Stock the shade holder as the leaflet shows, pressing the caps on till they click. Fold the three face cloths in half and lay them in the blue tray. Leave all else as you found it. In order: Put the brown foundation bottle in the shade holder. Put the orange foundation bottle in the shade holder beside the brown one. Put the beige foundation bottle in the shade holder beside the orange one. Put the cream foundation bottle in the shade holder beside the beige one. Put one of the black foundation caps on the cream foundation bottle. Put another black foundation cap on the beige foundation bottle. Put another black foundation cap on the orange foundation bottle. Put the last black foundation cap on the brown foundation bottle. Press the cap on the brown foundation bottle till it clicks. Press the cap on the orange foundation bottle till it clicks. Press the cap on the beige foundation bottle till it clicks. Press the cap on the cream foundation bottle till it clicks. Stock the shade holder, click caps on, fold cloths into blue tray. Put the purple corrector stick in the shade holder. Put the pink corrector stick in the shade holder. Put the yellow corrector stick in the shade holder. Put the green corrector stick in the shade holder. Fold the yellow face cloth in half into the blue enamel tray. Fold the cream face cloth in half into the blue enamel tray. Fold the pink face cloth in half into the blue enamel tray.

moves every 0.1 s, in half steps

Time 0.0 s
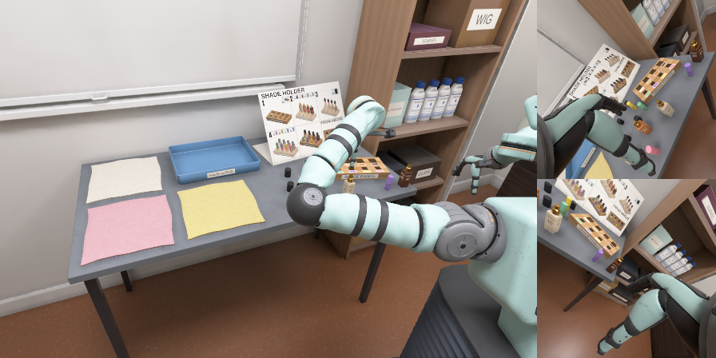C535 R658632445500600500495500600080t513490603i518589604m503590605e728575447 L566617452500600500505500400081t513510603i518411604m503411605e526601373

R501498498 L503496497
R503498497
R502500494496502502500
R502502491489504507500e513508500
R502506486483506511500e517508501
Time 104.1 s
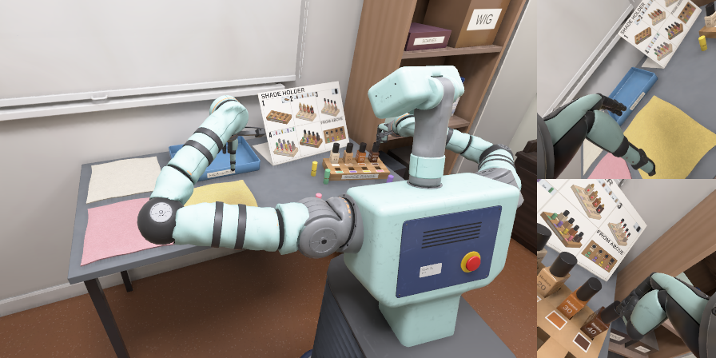C535 R618643529497597526490474596000t517537568i515538604m506537563e688620462 L478617443500600500525500403081t513510603i518411604m503411605e455601358

R501508498i500501500
R501510498i500501500
hold
hold
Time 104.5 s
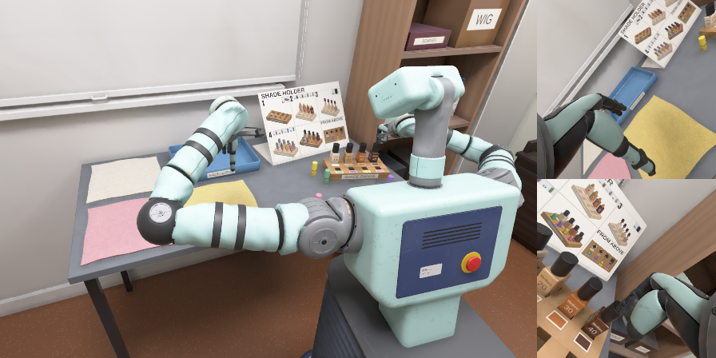C535 R618644529497596526490474596000t517537568i515538604m506537563e688620462 L478617443500600500525500403081t513510603i518411604m503411605e455601358

R501500498i499502501
R501492498501500498500
R502490504512500502500i499504501
R500490506520500504500
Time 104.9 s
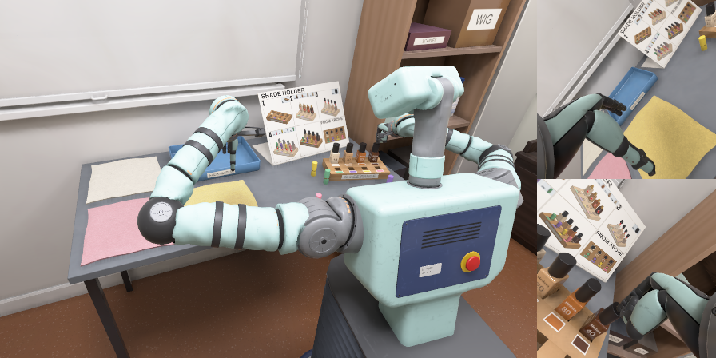C535 R618643530497596529490471595000t517537568i515540604m506537563e688620462 L478617444500600500525500403081t513510603i518411604m503411605e455601358

R502494501514500502500i500501500
R501500498506500500500
R501504498i500501500
R501506498i500501500
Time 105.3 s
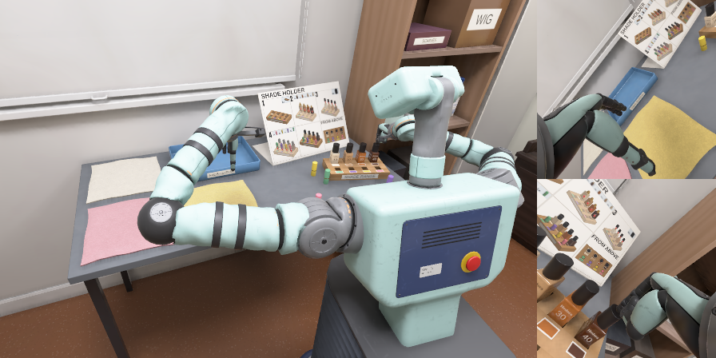C535 R618643531496593536490464593000t517537568i515538604m506537563e689622461 L478617443500600500525500403081t513510603i518411604m503411605e455601358

R501506498i500501500
R501506498i500501500
R501510498i499503501
R501512498
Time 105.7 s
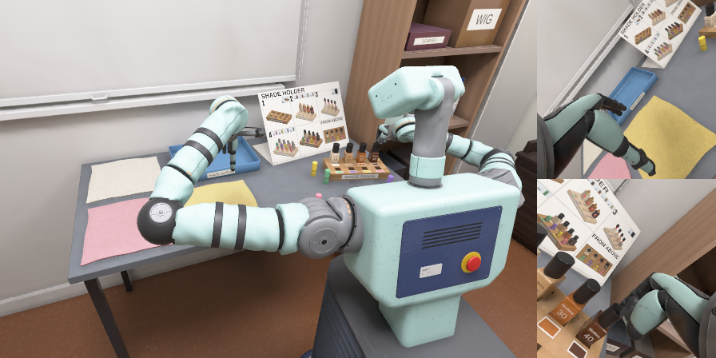C535 R618644531496593536490464593000t517537568i515538604m506537563e689622461 L478617443500600500525500403081t513510603i518411604m503411605e455601358

R502514501i500501500
R502516501i499502501
hold
R502516501i500502501
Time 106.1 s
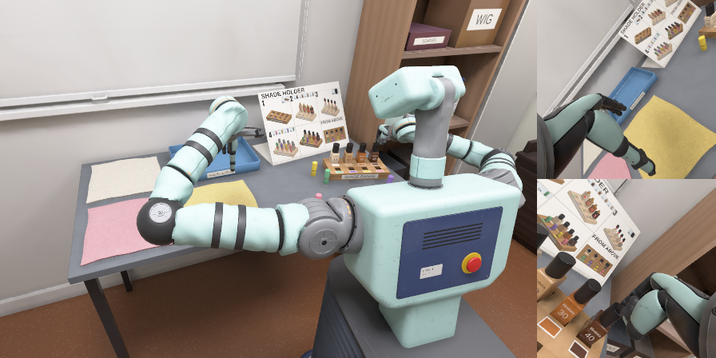C535 R617644530496593537490463592000t517537568i514541605m506537563e689623461 L478617443500600500525500403081t513510603i518411604m503411605e455600358

Ri500502501
hold
Ri500498499
hold
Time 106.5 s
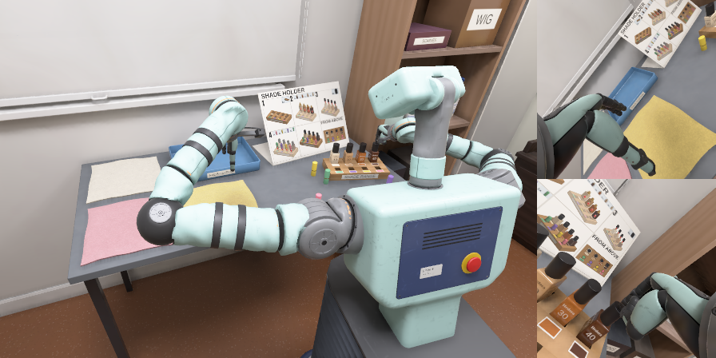C535 R617644531496593537490463592000t517537568i514542605m506537563e689623461 L478617443500600500525500403081t513510603i518411604m503411605e455600358

R503514503i500496499
R503506503
R502498501
R503490500
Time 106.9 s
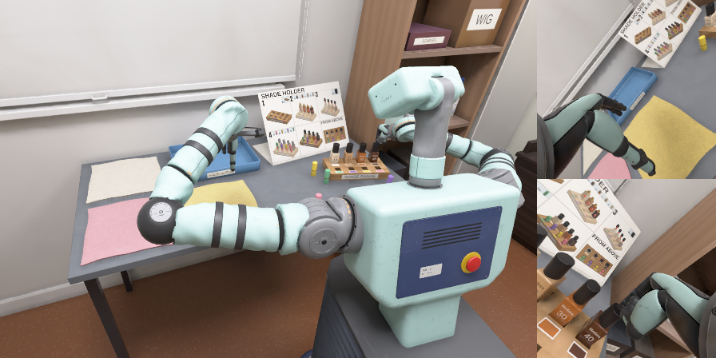C535 R617644531496593536490464593000t517537568i514540604m506537563e689622461 L478617444500600500525500403081t513510603i518411604m503411605e455601358

R500482497
R493476496
R483480496
R471490494
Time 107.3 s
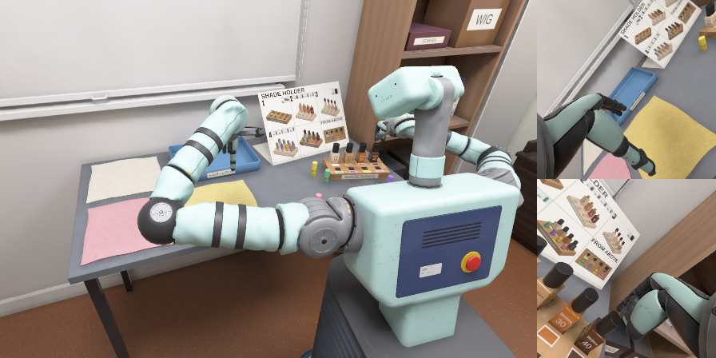C535 R615640531496593536490464593000t517537568i514540604m506537563e687621462 L478616443500600500525500403081t513510603i518411604m503411605e455601358

R464496496
R461498496
R465496494
R473496495
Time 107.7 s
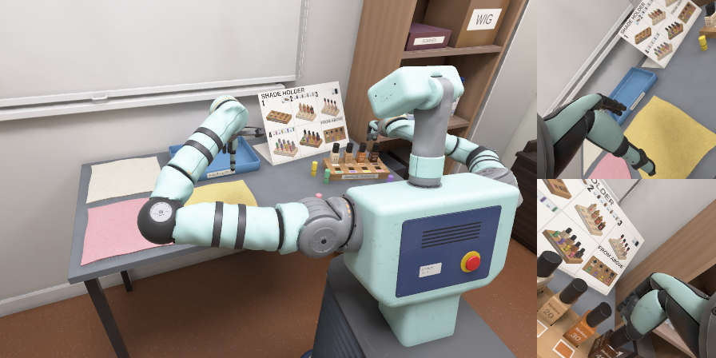C535 R606640530496593535490464593000t517537568i514540604m506537563e680623466 L478617444500600500525500403081t513510603i518411604m503411605e455601358

R480498496
R487504497
R494506498
hold
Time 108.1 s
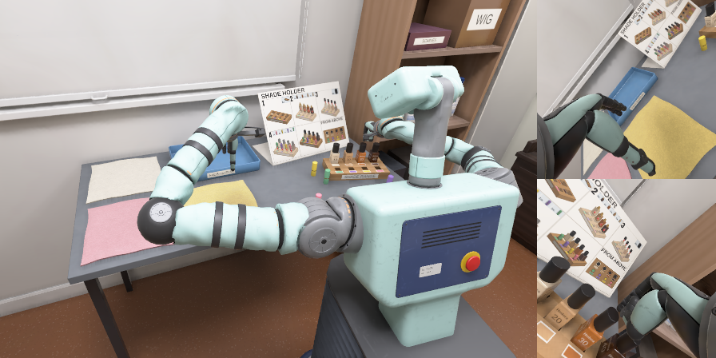C535 R604641530496593536490464593000t517537568i514540604m506537563e677625467 L478617444500600500525500403081t513510603i518411604m503411605e455601358

hold
hold
R501502496494500500500e499492504
R501506496490500499500e496492505
R503506497493500499500
